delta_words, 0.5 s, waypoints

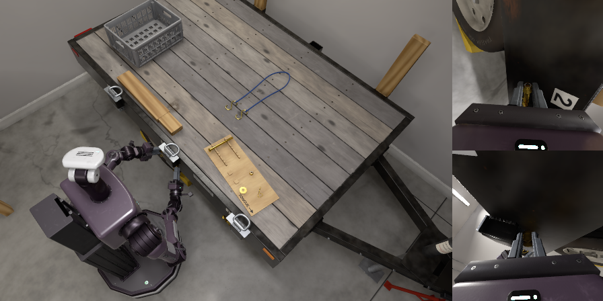R -220 1614 758, 0 -26 97, 27 93 25, 18. L -329 1609 877, 72 56 41, 42 -82 38, 18. Base. Camera 2246, 3 88 48, 100 -4 0

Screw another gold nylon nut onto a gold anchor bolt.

R up 2 tipnear 11 tipleft 12 close 18 L right 1 down 2 near 1 tipaway 16 tipright 18 close 18 B500500500
